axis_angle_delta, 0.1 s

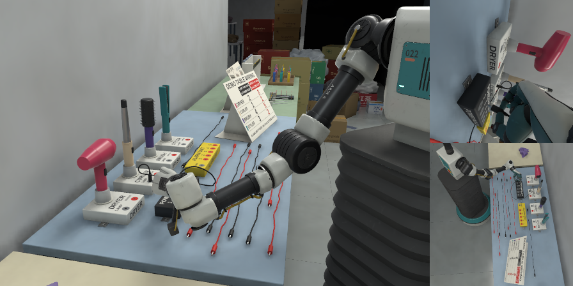R 456 -432 880, -64 -62 -45, 68 -73 4, 1, tips 19 34 106, 19 55 108, 7 45 63, -11 43 56, -22 42 51. Base. Camera 784 492 1379, -42 -84 -34, -90 44 0

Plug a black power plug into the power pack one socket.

position: -0.1 0.0 -0.7; rotation: 0.74 0.67 -0.02 0.1; gripper: 0.0; thumb: 0.0 0.8 -0.4; index: 0.1 -0.7 -0.4; middle: 0.0 0.0 0.0; ring: 0.0 0.0 0.0; little: 0.0 0.0 0.0
base: 0.0 0.0 0.0
